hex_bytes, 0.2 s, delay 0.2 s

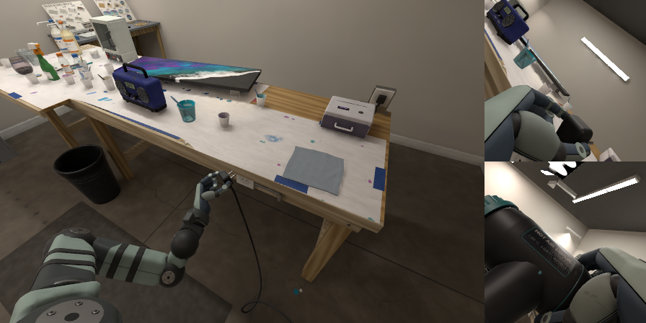R 387 323 23, -68 66 32, -37 -69 62, 59, tips 13 5 104, 19 82 106, 3 72 105, -12 68 104. L -56 452 392, 82 -26 50, 52 0 -85, 21, tips 12 -16 105, 12 -61 105, 5 -38 54, -9 -35 48. Base. Head 18 44. Camera 1425, 0 70 72, 100 0 0

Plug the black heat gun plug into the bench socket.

8008008008008008007408008008008008008008008008008008008006B379F7F88F06977E4EED800800800800800800800800800800800800800800800800800
